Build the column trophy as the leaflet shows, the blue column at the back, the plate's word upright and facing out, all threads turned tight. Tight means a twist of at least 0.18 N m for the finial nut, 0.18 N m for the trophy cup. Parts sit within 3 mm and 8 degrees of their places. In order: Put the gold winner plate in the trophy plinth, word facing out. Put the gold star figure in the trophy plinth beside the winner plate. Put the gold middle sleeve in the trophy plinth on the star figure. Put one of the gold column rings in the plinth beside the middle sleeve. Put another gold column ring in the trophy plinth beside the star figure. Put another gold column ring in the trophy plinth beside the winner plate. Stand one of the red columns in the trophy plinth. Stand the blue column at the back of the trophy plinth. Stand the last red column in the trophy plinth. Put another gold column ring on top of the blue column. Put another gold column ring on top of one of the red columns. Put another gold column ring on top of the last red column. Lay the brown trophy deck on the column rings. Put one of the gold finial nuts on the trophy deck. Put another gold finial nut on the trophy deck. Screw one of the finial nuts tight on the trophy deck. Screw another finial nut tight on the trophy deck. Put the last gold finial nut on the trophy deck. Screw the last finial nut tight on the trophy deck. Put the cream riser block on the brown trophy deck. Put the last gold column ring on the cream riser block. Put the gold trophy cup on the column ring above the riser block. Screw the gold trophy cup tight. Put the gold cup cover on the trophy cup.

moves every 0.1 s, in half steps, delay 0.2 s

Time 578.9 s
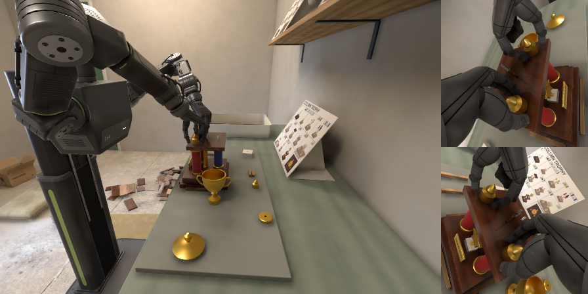C522 R473561423498600498581503558032t512517604i520561605m505561605r492534555l482533547e428485348 L475561451498600501429497571031t513482605i520439605m505439606r492466553l482467549e438498537

R501500496504356501500l501500501 L501496498499354496500e523428367
R499498498505350503500l501500501 L499496498501350496500e505404331
R496498501505344503500l500500501e569584545 L498496501503346497500r500500501e478392303
R494496502505358503500t500505500i500495500m500495500l500500502 L498496501505360496500t500495500i500505500m500505500e467410314
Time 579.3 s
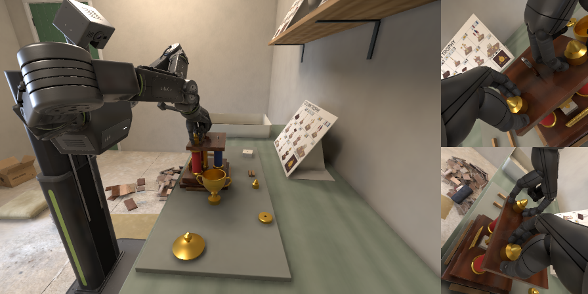C522 R474561423500600497521503598031t512518604i520561605m505561605r492534555l482533548e434505337 L475561451498600499400498503031t513483605i519439605m505439606r492466555l482467550e441489524

R495496504505400503500t500510500m500489500 L499494502505402496500t500490500i500511500m500506500
R495498504505446503500t500505500i500494500m500494500 Lt500495500i500506500m500506500
Ri500494500m500500499 L499496502501478498500t500495500i500501500m500501500
R497498503501512502500t500505498i500496499m500496498 L497498503499510498500t501494498i500504498m500504498
